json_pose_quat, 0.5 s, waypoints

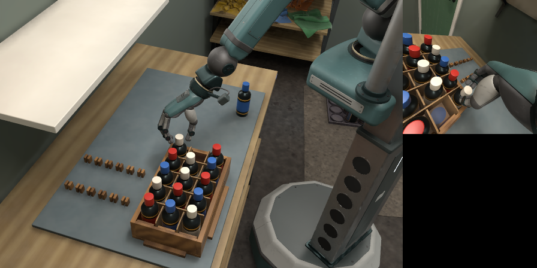R 212 603 947, -18 10 -98, 53 85 -1, 32, tips 15 24 124, 21 70 125, 4 70 125. Base. Camera -409 1058 1690, 55 -47 -69, -62 -78 4
{"arm": {"position": [0.212, 0.603, 0.947], "rotation": [0.100, -0.273, -0.956, -0.026], "gripper": 0.032, "thumb": [0.015, 0.024, 0.124], "index": [0.021, 0.070, 0.125], "middle": [0.004, 0.070, 0.125]}, "base": [0.000, 0.000, 0.000]}

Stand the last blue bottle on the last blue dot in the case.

{"arm": {"position": [0.226, 0.548, 0.987], "rotation": [0.086, -0.278, -0.957, -0.005], "thumb": [0.015, 0.023, 0.124], "middle": [0.004, 0.071, 0.125]}}
